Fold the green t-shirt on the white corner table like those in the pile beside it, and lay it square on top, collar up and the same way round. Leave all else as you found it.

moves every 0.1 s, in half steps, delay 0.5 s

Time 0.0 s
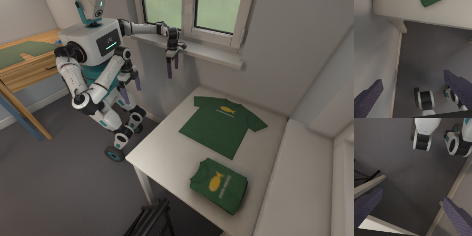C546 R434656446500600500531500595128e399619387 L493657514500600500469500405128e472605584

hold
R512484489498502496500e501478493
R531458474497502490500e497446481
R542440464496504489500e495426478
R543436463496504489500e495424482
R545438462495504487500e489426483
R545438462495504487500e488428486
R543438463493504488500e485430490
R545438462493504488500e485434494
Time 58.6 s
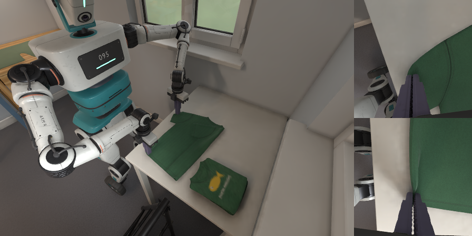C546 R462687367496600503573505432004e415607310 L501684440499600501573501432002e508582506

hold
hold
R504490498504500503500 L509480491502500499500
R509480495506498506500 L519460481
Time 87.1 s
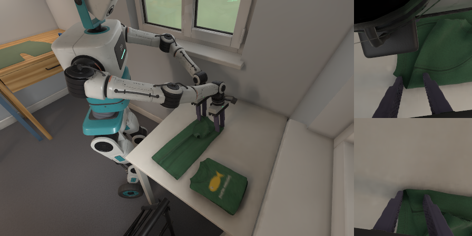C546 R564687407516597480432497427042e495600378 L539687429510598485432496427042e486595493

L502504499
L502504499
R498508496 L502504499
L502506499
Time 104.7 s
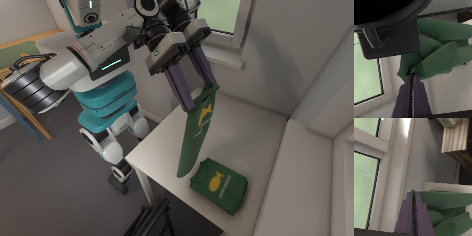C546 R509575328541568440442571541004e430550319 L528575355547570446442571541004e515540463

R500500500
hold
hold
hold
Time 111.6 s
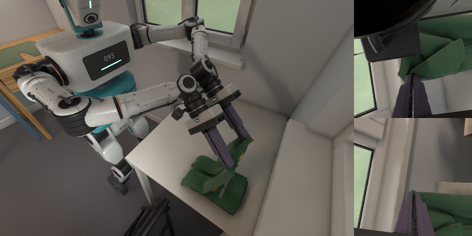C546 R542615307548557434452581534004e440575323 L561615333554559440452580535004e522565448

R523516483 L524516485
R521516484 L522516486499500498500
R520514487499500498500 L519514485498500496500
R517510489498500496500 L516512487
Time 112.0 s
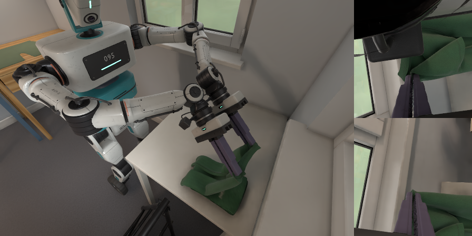C546 R547619303549556433453581534004e443578327 L566619330555558440453581534004e521569444

R513508491 L513510491
R508506493
L502500499
hold
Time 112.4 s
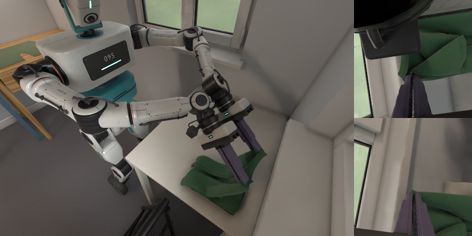C546 R552623299549555433454582533004e445581331 L571623326556556439454582533004e520573440

hold
hold
hold
hold
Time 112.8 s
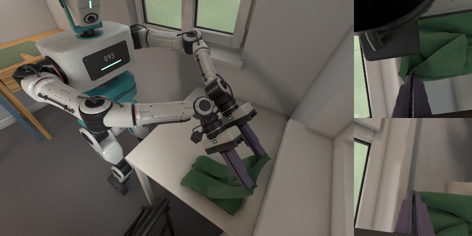C546 R554624297550554432455583533004e446582332 L573624324556555438454583533004e519574438

R500494500 L500494500
R501488502 L500488500
R501484502 L501484502
R501482502 L503482501
R501480502 L503478501
R501478502 L501478502
R500476500 L501478502e499484503
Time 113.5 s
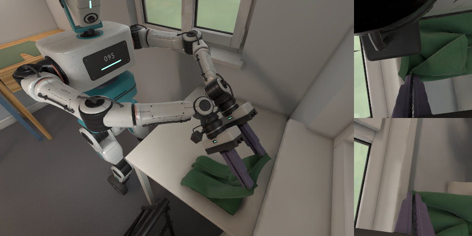C546 R554623298550554432455583532004e446581332 L573623324556555438454583533004e519574438

R500478500 L502478499e497482499
R500480500 L502478499
R501480502 L501482502
R501482502 L501482502
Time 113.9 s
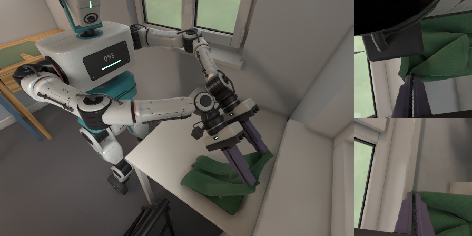C546 R554618298550554432455583533004e446579332 L573619325556555438454583533004e519572439

R501486502 L501486502
L502492499
hold
hold
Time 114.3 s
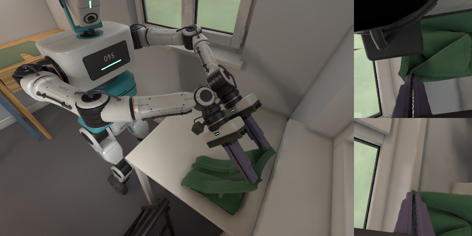C546 R554614298550554432455583533004e446577332 L574614325556555438454583533004e519568439

hold
hold
hold
hold
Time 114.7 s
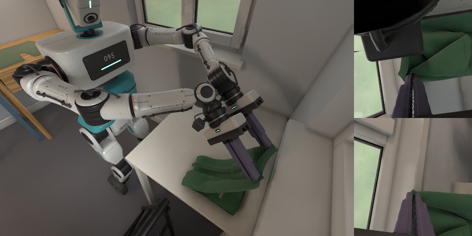C546 R555612298550554432455583533004e446576333 L574612325556555438454583533004e519568439

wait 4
R496492502 L496494505
R491486505 L490488508
R486482508501500502500 L487482509
R486480508e492480489 L485480510
R485478510501500502500 L485476510503500501500
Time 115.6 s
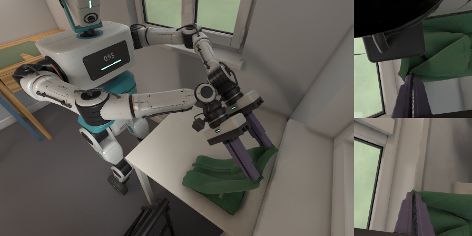C546 R555612298550554432455583533004e446576333 L574612325556555438454583533004e519568439

R483478511 L483476511
R481474511503500501500 L480476513501500502500
R480474513 L480474513501500502500
R479474516501500502500 L478474514502500504500
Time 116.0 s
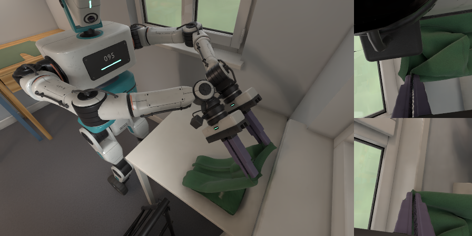C546 R552609300550555433454582533004e445573330 L571609326556555438454583533004e519565442

R478474514502502504500 L479476516
R478476514 L477478517501500502500
R476478515501500502500 L476478515
R476478515501500502500 L476476515501500502500
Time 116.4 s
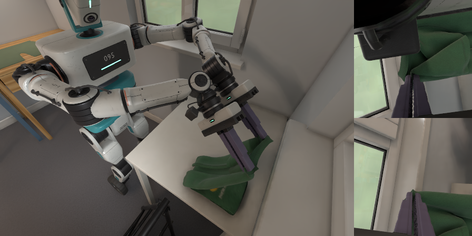C546 R548603303550556434453582534004e442569327 L567603330556557439453582533004e520561445

R476480515 L475480516e497478515
R477480517501500502500 L477480517503500501500
R479482516501500502500 L479482516504500503500
R480484513501502502500 L480484513
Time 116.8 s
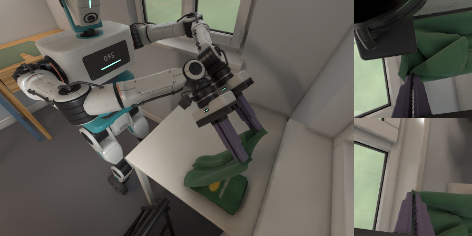C546 R544598306549557434452581534004e440566325 L563599333555558440452581534004e520558449

R482486512501502502500 L482488512
R483488511501500502500 L483488511501500502500
R484490509501500502500 L487488509
R491494505 L491494505
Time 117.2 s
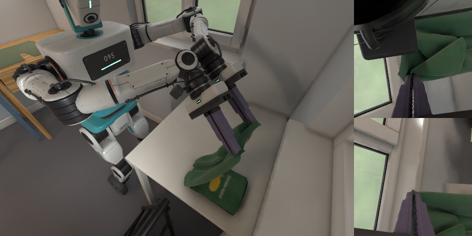C546 R539594310548558435451580535004e438563323 L558594336554559440451580535004e520554452

hold
hold
hold
L500500500
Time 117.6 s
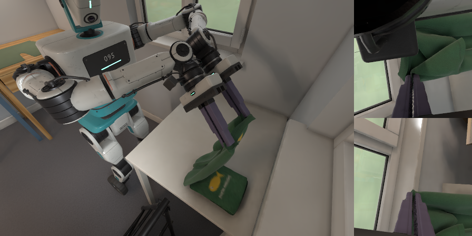C546 R535591312547559435450579535004e437562322 L554591339554560441450579535004e519552454

hold
hold
hold
hold
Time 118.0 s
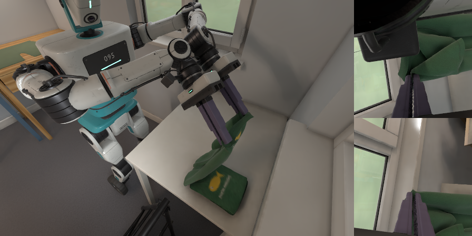C546 R534590313547560435450579536004e437561322 L553591340553560441450579536004e519552455

R495496503 L495496503
R489492506501500502500 L490492508501500502500
R485488510 L485488510
R483488511503500501500 L483486511501500502500
R482486512504502503500 L483486511502500504500
R480484513 L482486512
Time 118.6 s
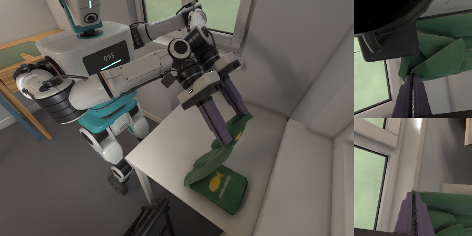C546 R534590313547559435450579536004e437561322 L553591340553560441450579536004e519552455

R481484515501500502500 L479484516504500503500
R478486514502500504500 L479482516
R476486515 L478484514502500504500
R477484517502500504500 L476486515502500504500
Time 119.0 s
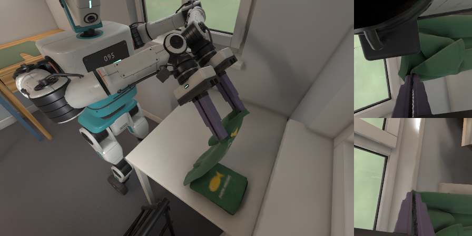C546 R530588315546561436449577537004e435559321 L549588342552562441449578536004e519550457

R477484517e493482499 L477484517502500504500e493482513
R476486515 L477486517
R476488515502502504500 L479488516503500501500
R480488513 L478488514504500503500
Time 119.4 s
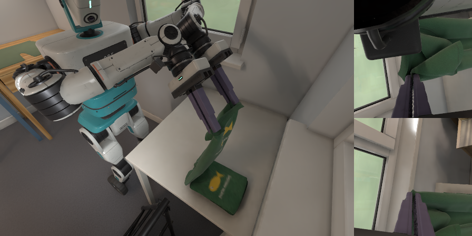C546 R525584319545563436447576538004e434557321 L544584346551564442447576538004e518548459

R482490512 L482488512
R482490512501500502500 L482490512501500502500
R485490510 L483492511
R489492508503500501500 L489492508501500502500
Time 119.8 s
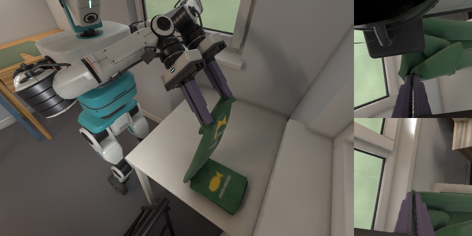C546 R520581323544564437446575539004e433554321 L539581349550565443446575538004e517544462

R493496504 L494496506
hold
hold
R500500500
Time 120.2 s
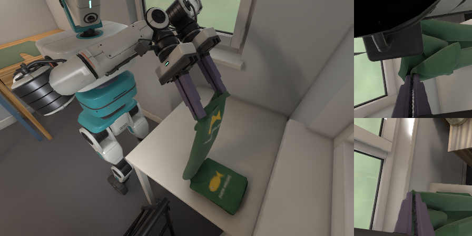C546 R517579325543565437445574539004e432553320 L535579352549566444445574539004e517543463

hold
hold
hold
hold
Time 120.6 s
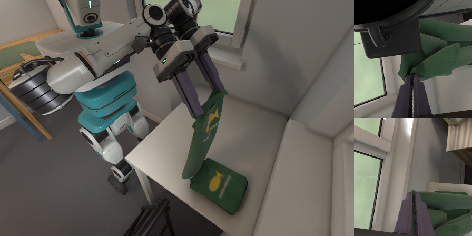C546 R516578326543566438445573540004e432552320 L535578353549567444444573539004e517543464

hold
hold
hold
hold
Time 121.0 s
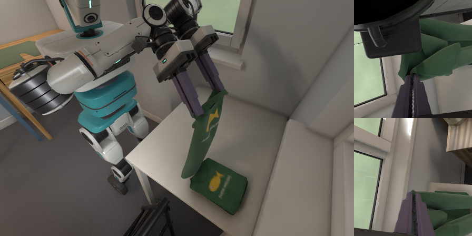C546 R516578326543566438445573540004e432552320 L535578353549567444444573539004e517543464

hold
R505504497 L505504497
R511510496 L511510494499502498500
R513514495497500499500 L514514492
R515514494 L517514493499500498500
R517514493499500498500 L518512490498500496500
R518514490499500498500 L518514490
R519516489498500496500 L518514488499500498500
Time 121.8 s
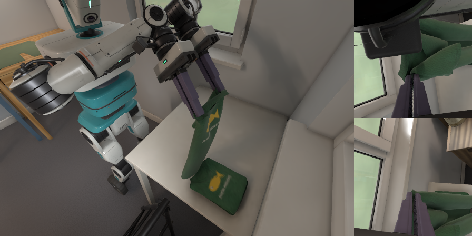C546 R517580325543566438445573540004e432553321 L536580352549567444445574540004e517543463

R521516488 L520514487498500496500
R521514484498500496500 L522516486
R523516483 L523518483496500497500e501506490
R523518483498500496500 L522518481
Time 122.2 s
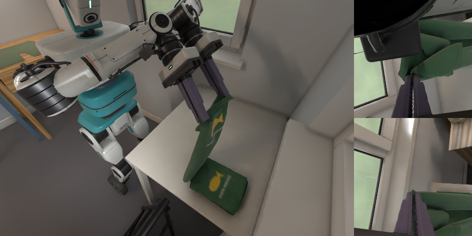C546 R520582324543564437446574539004e433555321 L540582350550565443446575539004e518546462

R523518483 L521516484498500496500
R523520483498498496500 L524520485
R523522483 L524520482498500496500
R523522483498500496500 L524522482
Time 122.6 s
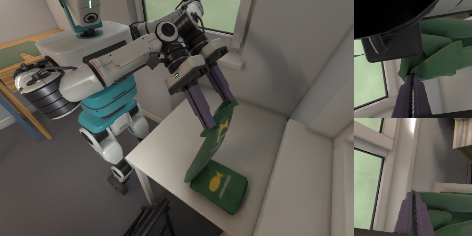C546 R525586320544563436447576538004e435557321 L544586347551564442447576538004e519548460

R523522483 L523524483498500496500
R523524483498500496500 L521524484
R524524485 L524524485496500497500
R524526485498500496500 L524526485
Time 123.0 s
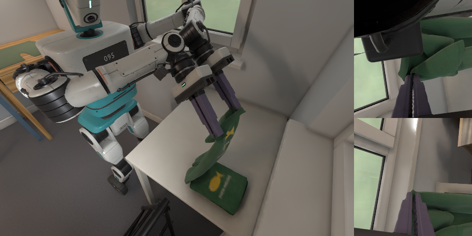C546 R531591316546561435448578536004e436561321 L550591342552562441449578537004e519551457

R523528483 L523528483498500496500
R523528483498500496500 L521528484
R521528484 L521526484498500496500
R520528487 L522526486
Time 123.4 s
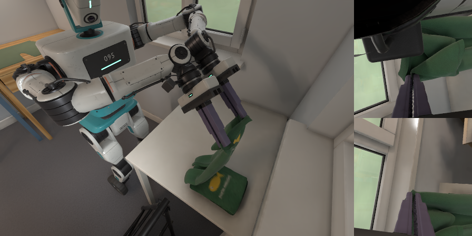C546 R536596312547559434450579535004e438564322 L555597339553560440450579535004e520554454

R520526487499500498500 L521528484
R521528484498500496500 L521528484499500498500
R519528485 L519528485e499514489
R517528486 L517528486498500496500e498510488
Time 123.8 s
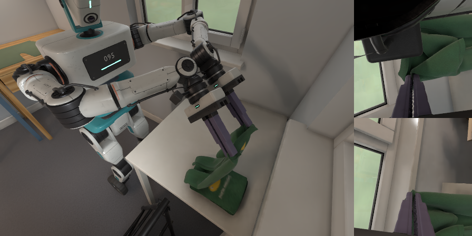C546 R540602309548558434451580535004e439568323 L559602335555559440452580535004e521559451

R517528486499500498500 L516528487e499516489
R516528487 L517530489
R515528490499500498500 L516528487499500498500
R515526490 L514526488
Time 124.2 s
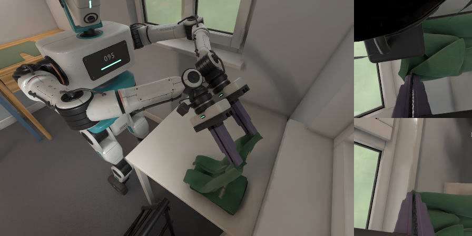C546 R545608305549557433452581534004e441572325 L564608332555558440452581534004e521563447

R513526491499500498500 L513524491
R511526492 L511526492
R510524490499500498500 L511526492497500499500
R511524492 L511524492
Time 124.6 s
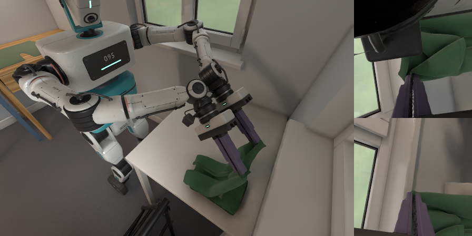C546 R549615302549556433453582533004e443576327 L568616328556556439454582534004e520567444

R510524492499500498500 L510522492
R508520493 L508520493
R508518493 L508520493
R508518493 L508518493499500498500
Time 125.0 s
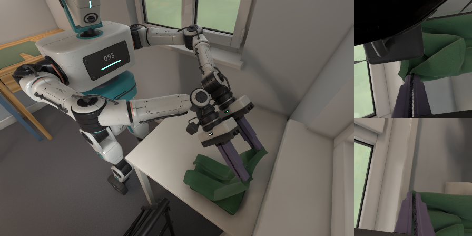C546 R551621300549555433454582533004e445579330 L571621327556556439454582533004e520571441

R506516494499500498500 L507514496
R504508498 L503508496
hold
L500500500
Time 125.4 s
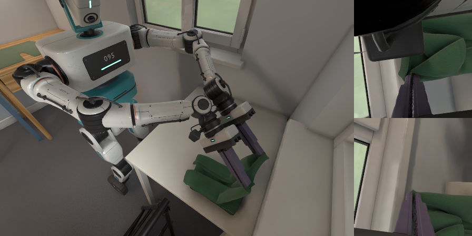C546 R553626298550555432454582533004e446582332 L572626325556555438454583532004e519574439

hold
hold
hold
hold
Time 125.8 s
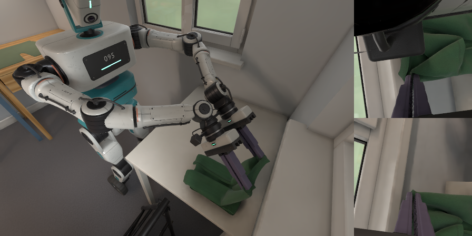C546 R554627298550554432454583532004e446583333 L573627324556555438454583532004e519576438

R502492499 L500492500
R504486498 L502484499
R504480500 L504480500502502499500
R504476500 L504478500
R504474498 L504476498500500500500
R504474495 L505474497e496482497
R507474496 L507472496
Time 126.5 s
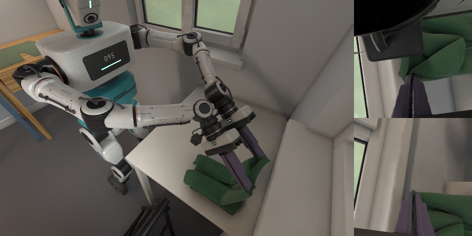C546 R554626298550554432454583532004e446583333 L573625324556555438454583532004e519575438

R509472495 L507472496
R511474494 L509474495
R511476494 L511476494
R511478494 L511478494
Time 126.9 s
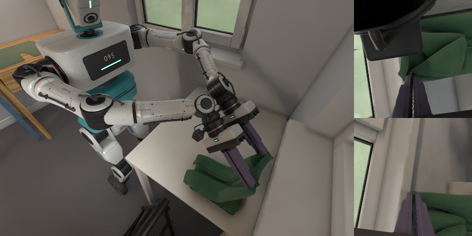C546 R555620297550554432454583533004e447580334 L574620324556555438455583533004e519572438

R511478494 L511480494
R509482495 L511482494
R506486494 L509484495
R505492497
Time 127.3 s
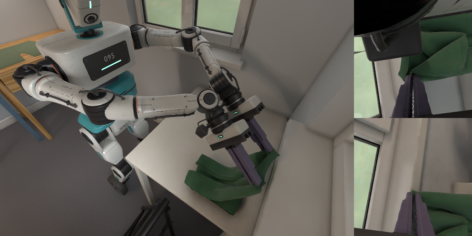C546 R557615296550554432454583533004e449578337 L576615323556555438454583533004e518570436

hold
hold
hold
hold
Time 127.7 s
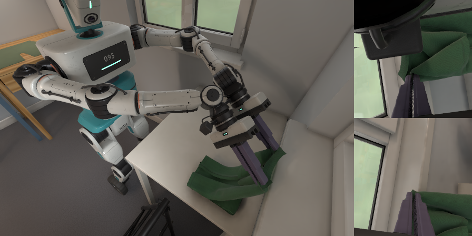C546 R559611295550554432454583532004e450576340 L578611322556555438454583533004e517569434

hold
hold
hold
hold
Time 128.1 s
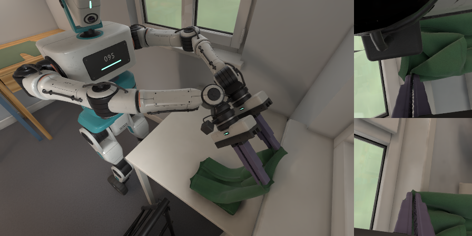C546 R559611295550554432454583532004e451576341 L578611321556555438455583533004e517569434

R498506501 L498506501
R496514502 L496514502
R495520503 L495518503
R495520503 L495520503
R493522504 L495524503
R493524504 L495526503
R495526503 L495526503
R493528504 L493528504e503504501
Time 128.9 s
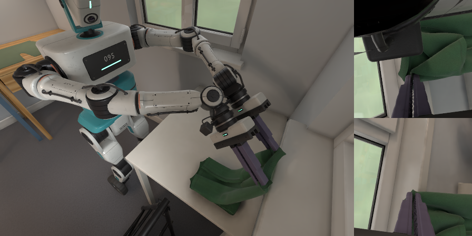C546 R559614295550554432454583532004e450577339 L578614322556555438455583533004e517570435

R493530504501498502500 L493530504
R492532502 L493530504
R492534502503500501500 L493534504501500502500
R493534504 L492534502
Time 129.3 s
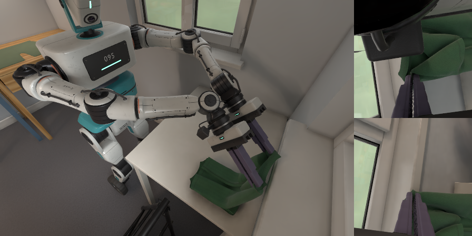C546 R557620296550554432454583532004e449580337 L576620323556555438455583533004e518572436

R489532506501500502500 L489532504501500502500
R486532508502500504500 L488532507504500503500
R483530507502502504500 L484530509504500503500
R481530508502500504500e492502486 L480532509502500504500
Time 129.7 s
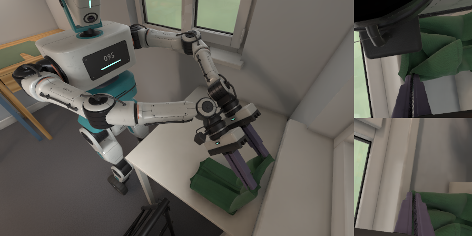C546 R556626297550555433454582533004e447583335 L575626323556556438454583533004e518574436

R481530511502500504500 L482530512502500504500
R479528512505500504500 L479528512503500505500
R477526512505500504500 L476526511503500505500
R476526511503500505500 L477524512504500503500
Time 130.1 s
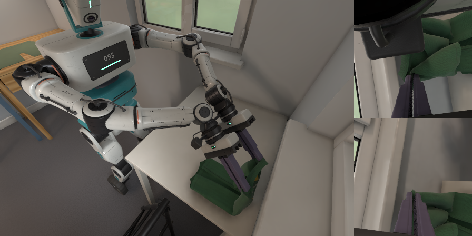C546 R553633298549557434452581534004e446586333 L572633325555558439453581534004e519577437

R476526511503502505500 L477524512504500503500e503496505
R477524512 L477524512503500505500e503496505
R479520512504500503500 L479520512503500505500e503506505
R479520512505500504500 L479520512505500504500e502504508
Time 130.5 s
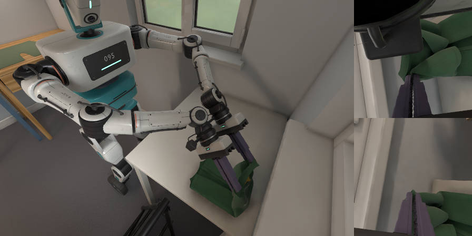C546 R548639301548559435450579535004e444586329 L567639327553560441450579536004e519579439

R481518511503500505500 L481520511
R480518509503500505500 L482520510502500504500
R481516508 L482516510502500504500
R484516509502500504500 L484514509502500504500
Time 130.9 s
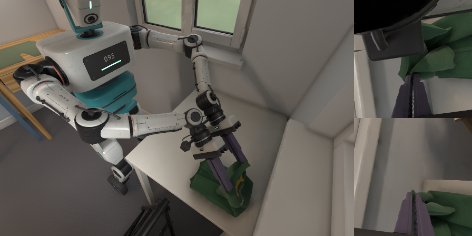C546 R543645304546562436447576537004e442588326 L562645330551564442447576538004e520580441

R486514508 L486512508502500504500
R488512507502502504500 L488510507
L493506504503500501500
hold
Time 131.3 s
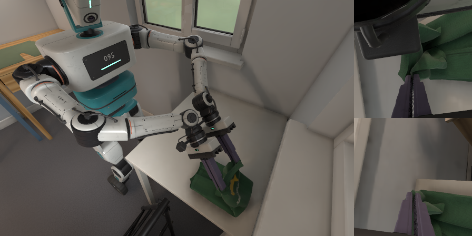C546 R539649306544565438445574539004e440589324 L558649333550566443446574539004e521581442

L499500498
hold
hold
R495506503 L495506503
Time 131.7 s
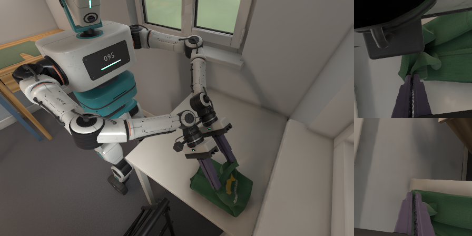C546 R537651307542566438444573540004e439590324 L556650334549567444445573540004e521581443

R491512505503500501500 L492512507501500502500
R488516507504500503500 L489516508502500504500
R487518509502500504500 L487518509503500505500
R485520510503500505500 L485520510503500505500
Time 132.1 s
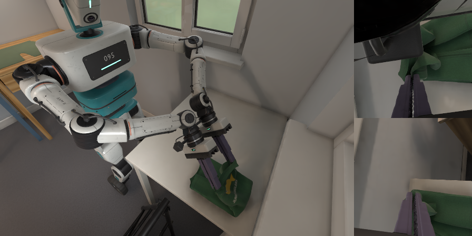C546 R537651307542566438444573540004e439590324 L556651334549567445445573540004e521581442

R483522511503500505500 L483522511503500505500
R483524511505500504500 L483524511503500505500
R482526510505500504500 L483526511503502505500
R483526511503500505500 L483526511504502507500
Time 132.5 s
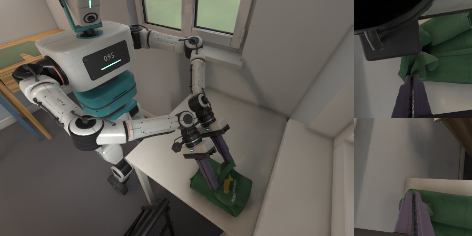C546 R534654309541568439443571541004e438591323 L553654335547569445443571541004e521582443

R483528514504500507500 L483526514506500506500
R484528513506500506500 L483526514506500506500
R485526510506500506500 L483528511504500507500e500504500
R486524512504500507500 L485526510503500505500e500502500
